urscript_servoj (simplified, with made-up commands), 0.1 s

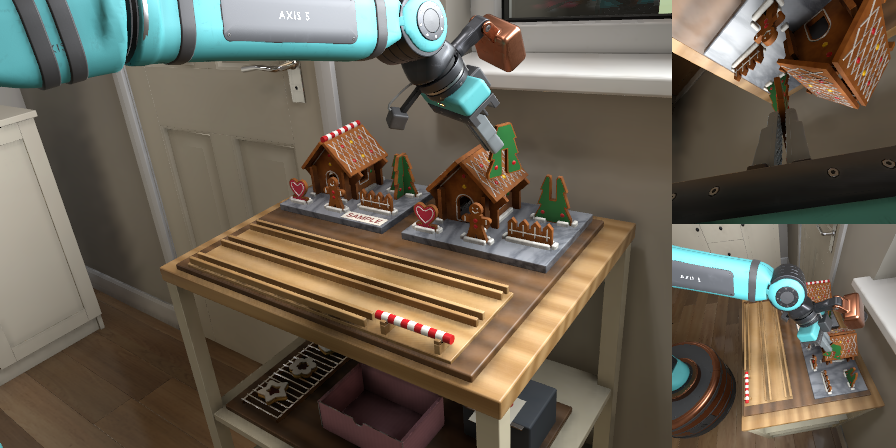R joints -4 10 92 -13 46 22, 875 21 182, 55 -12 -83, 20 98 0, 6. Camera 238 -586 482, 46 78 -42, 83 -55 -13
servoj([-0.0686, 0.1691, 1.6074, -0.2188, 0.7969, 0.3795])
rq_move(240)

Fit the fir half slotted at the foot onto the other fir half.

servoj([-0.0099, 0.2126, 1.5524, -0.0243, 0.7796, 0.0332])
rq_move(247)
